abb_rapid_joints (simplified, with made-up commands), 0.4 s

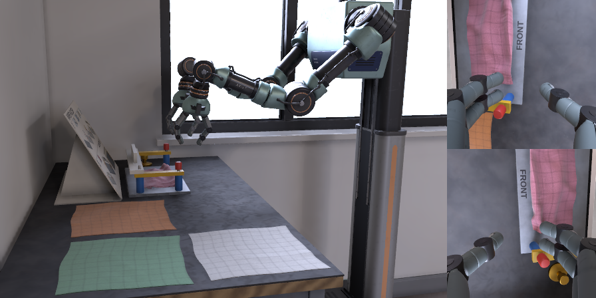R joints 39 -13 72 1 -102 5, 629 -91 158, 14 21 -97, 99 2 15, 43, tips 0 -31 146, 12 30 147, -12 29 147. L joints 38 -13 74 0 -102 7, 625 91 160, 15 -20 -97, -99 -2 -15, 44, tips 0 31 146, 12 -29 147, -12 -30 146. Torso joints 776. Base. Camera 845 1581 426, -21 -96 -19, -98 22 1
T_ROB_R: MoveAbsJ [38.9,-12.6,72.0,1.3,-101.8,5.2], v10, fine, tool0;
T_ROB_R: g_MoveTo 43.3;
T_ROB_R: Set_thumb [0.0,-30.9,145.6];
T_ROB_R: Set_index [11.5,29.8,146.9];
T_ROB_R: Set_middle [-11.5,29.3,146.9];
T_ROB_L: MoveAbsJ [37.6,-13.4,74.3,-0.5,-102.2,7.5], v10, fine, tool0;
T_ROB_L: g_MoveTo 43.5;
T_ROB_L: Set_thumb [0.0,30.9,145.5];
T_ROB_L: Set_index [11.5,-29.4,146.6];
T_ROB_L: Set_middle [-11.5,-30.0,146.1];
Set_torso [775.7];
Set_base [0.0,0.0,0.0];

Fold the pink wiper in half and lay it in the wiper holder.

T_ROB_R: MoveAbsJ [39.0,-12.7,72.3,1.2,-102.2,5.3], v30, fine, tool0;
T_ROB_R: g_MoveTo 43.8;
T_ROB_R: Set_thumb [0.0,-31.2,145.6];
T_ROB_R: Set_index [11.5,30.0,147.0];
T_ROB_R: Set_middle [-11.5,29.6,147.0];
T_ROB_L: MoveAbsJ [37.8,-13.4,74.6,-0.5,-102.6,7.5], v30, fine, tool0;
T_ROB_L: g_MoveTo 43.6;
T_ROB_L: Set_thumb [0.0,30.8,145.2];
T_ROB_L: Set_index [11.5,-29.7,146.4];
T_ROB_L: Set_middle [-11.5,-30.4,146.2];
Set_torso [761.3];
Set_base [0.1,0.1,0.0];
